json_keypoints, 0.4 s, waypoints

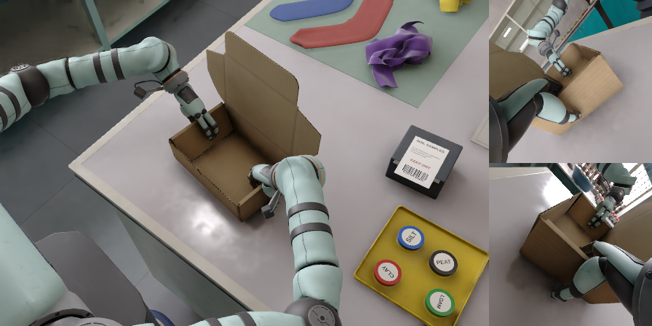R 520 -80 14, 0 1 -100, 15 99 1, 52, tips 13 4 105, 17 67 105, 4 70 105. L 536 147 32, 1 -22 -98, -5 98 -22, 31, tips 13 -31 105, 18 -73 105, 3 -75 105. Base. Camera 140 -480 924, 37 44 -82, 71 -70 -6
{"right": {"points": [520.2, -81.6, 134.0, 514.4, -115.4, 13.5, 525.2, -44.3, 14.5], "thumb": [12.8, 3.6, 104.6], "index": [17.4, 66.7, 104.7], "middle": [3.7, 69.8, 104.5]}, "left": {"points": [535.5, 172.7, 149.7, 535.3, 171.6, 27.0, 537.6, 122.1, 38.0], "thumb": [12.7, -30.8, 104.9], "index": [18.3, -73.3, 105.2], "middle": [3.4, -75.1, 104.7]}, "base": [0.0, 0.0, 0.000]}

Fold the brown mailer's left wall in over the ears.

{"right": {"points": [521.0, -79.5, 127.7, 514.5, -116.2, 7.8, 525.7, -43.2, 7.6], "thumb": [12.9, 3.5, 103.9], "index": [17.3, 69.9, 105.9], "middle": [3.6, 70.9, 105.5]}, "left": {"points": [536.5, 161.2, 150.6, 536.4, 157.7, 30.1, 537.2, 134.7, 33.0], "thumb": [18.3, -65.7, 83.0], "index": [16.9, -45.0, 99.7], "middle": [3.4, -60.1, 102.8]}}
